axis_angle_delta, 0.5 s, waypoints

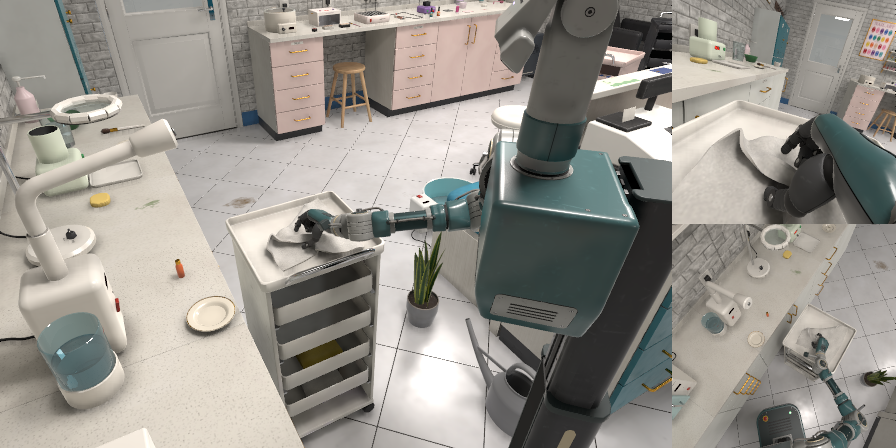R 575 -368 839, 60 7 -80, 62 -66 41, 29, tips 15 16 124, 15 77 126, 6 44 74, -10 40 66, -22 39 59. Camera 150 605 1610, 26 -78 -57, -95 -30 -1

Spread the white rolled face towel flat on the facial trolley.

position: 1.4 -0.7 0.5; rotation: 0.85 -0.53 -0.05 0.1; gripper: 2.4; thumb: 0.0 0.3 0.0; index: 0.0 -0.4 0.0; middle: 0.0 0.0 -0.1; little: 0.0 0.0 0.0
